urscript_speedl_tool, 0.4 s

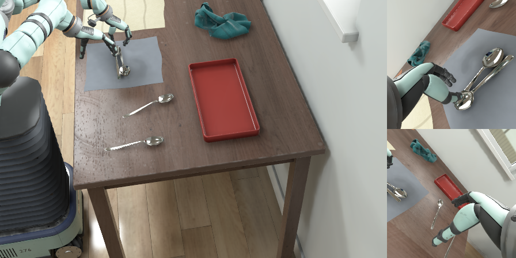R -341 964 1252, 0 100 0, 98 0 17, 81, tips 13 -10 103, 18 89 104, 3 90 105. L -328 1133 1536, -15 99 -4, -98 -15 -13, 26, tips 13 -20 105, 18 -58 105, 3 -58 106. Base. Camera 1192, -3 72 69, 100 5 0

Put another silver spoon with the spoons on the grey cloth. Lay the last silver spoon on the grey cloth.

speedl(in_tool([0.000, 0.000, 0.000, 0.00, 0.00, 0.00]), a=5) # right
rq_move(0) # right
set_thumb([0.000, 0.000, 0.000]) # right
set_index([0.000, 0.000, 0.000]) # right
set_middle([0.000, 0.000, 0.000]) # right
speedl(in_tool([0.014, -0.009, -0.039, 0.11, -0.06, 0.17]), a=5) # left
rq_move(172) # left
set_thumb([0.000, 0.000, 0.000]) # left
set_index([0.000, 0.000, 0.000]) # left
set_middle([0.000, 0.000, 0.000]) # left
set_base([0.000, 0.000, 0.000])
